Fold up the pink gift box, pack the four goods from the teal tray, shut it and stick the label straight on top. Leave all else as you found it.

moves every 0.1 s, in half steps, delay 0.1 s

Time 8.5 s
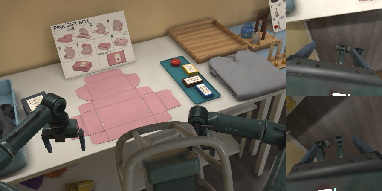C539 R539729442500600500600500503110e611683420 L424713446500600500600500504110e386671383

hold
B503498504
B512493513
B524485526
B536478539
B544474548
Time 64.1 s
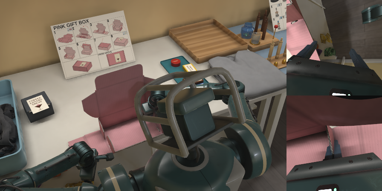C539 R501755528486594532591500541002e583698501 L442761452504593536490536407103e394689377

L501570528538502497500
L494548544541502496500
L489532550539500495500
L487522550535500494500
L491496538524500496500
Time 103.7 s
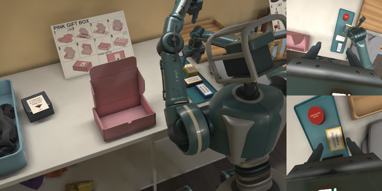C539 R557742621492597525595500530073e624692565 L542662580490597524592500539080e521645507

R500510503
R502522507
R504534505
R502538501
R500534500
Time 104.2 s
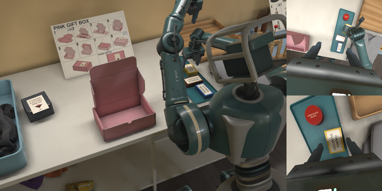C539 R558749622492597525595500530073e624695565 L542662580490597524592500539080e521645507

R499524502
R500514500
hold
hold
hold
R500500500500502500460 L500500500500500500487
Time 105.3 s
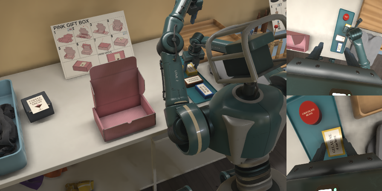C539 R558752622492597525596500530053e624697565 L542662580490597524592500539067e521645507

R500500500500500500490
R500500500500500500490
R500494500
R500484500
R503464500
R508440493
R521426479
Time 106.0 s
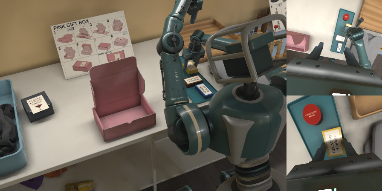C539 R558745621492597525596500530053e625693565 L542662580490597524592500539067e521645507

R542428459
R560448442
R574470431500500497500
R580488423
R581496421
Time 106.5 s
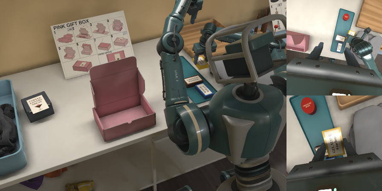C539 R573733606492596525596500530053e647688565 L542662580490597524592500539067e521645507

R582498420 L504514498e486496495
R581496421 L512538497e469502494
R580492423498500499500 L522566494e457512500
R580486423 L532590494e457522507
R579482420 L538604494e461528511
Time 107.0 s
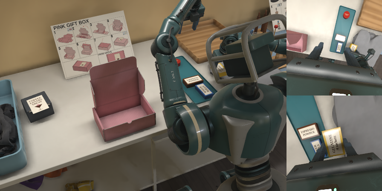C539 R594731585492596525596500530053e671688556 L546675579489596524592501539067e513647507

R578480421 L538606494e472532514
R580480423 L536606492e481534515
R580480423500500497500 L536604492e489534517
R572482429 L538606494e495538519
R558486441 L538604494e503538520
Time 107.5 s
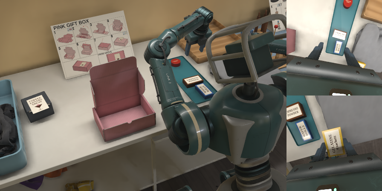C539 R614725565492596525596500530053e691687541 L556703577489596524592501539067e509656511

R541490461 L538608494e507538520
R519496482 L538604494e511540521
L536604492e514542521
L536606492e520544520
L533596493e521544519
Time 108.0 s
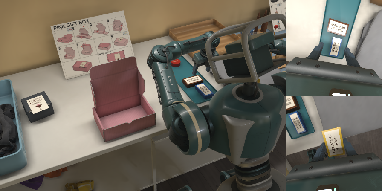C539 R619724559493597525595500530053e696687535 L566731575489597524592501539067e513667517

L528576494e519538515
L518550496e511526509
L508522499e505512504
hold
hold
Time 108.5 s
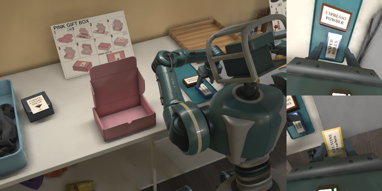C539 R619724560493597525596500530053e696688536 L570743575489597524592500539067e516673520

L498510496501502498500
L496522492
L496534492
L498538496
L498534499
L498524499e502506501
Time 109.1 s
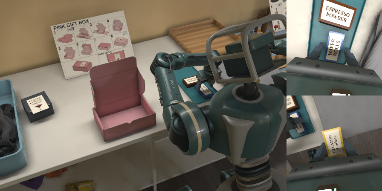C539 R619724560493597525596500530053e696688536 L570751573490596524592500538067e515677520

L500512500
hold
hold
hold
L500500500500502500460
L500500500500502500460
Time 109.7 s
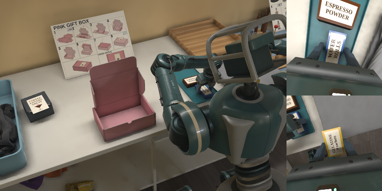C539 R619724559493597525596500530053e696688536 L570752573490596525593500538066e515677520

L500500500500500500460
L500500500500500500460
L500500500500500500460
L500500500500500500490
L500500500500500500490
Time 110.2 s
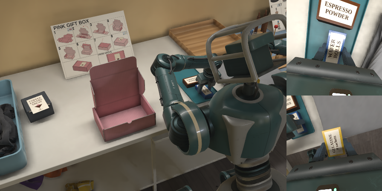C539 R619724559493597525596500530053e696688536 L570752573490596525593500538048e515677520

L500500500500500500490
L500494500
L500484500
L497462498
L490436493
L475416483
L456414471497498500500e452446471
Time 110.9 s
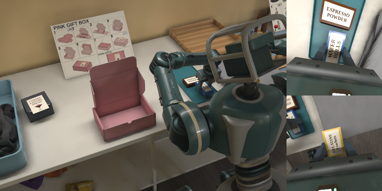C539 R619724560493597525595500530053e696688536 L568742572491596525593499538048e511670518

L442414460e439442461
L437414457e434446454
L436414456e433450449
L436414456
L434414454
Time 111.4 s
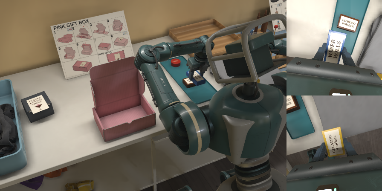C539 R619724560493597525595500530053e696687535 L553719562490597524592500538048e494657506

L436414456
L435414457
L435414457e454470435
L434416454
L434416454
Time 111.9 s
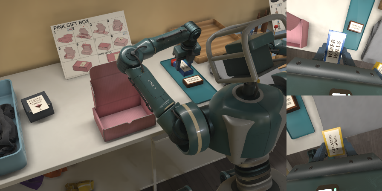C539 R619724560493597524596500530053e696688535 L536697550490597524592500538048e481649490

L429432451
L422460445500498500500
L413482436e441516419
L410494430
L406498435
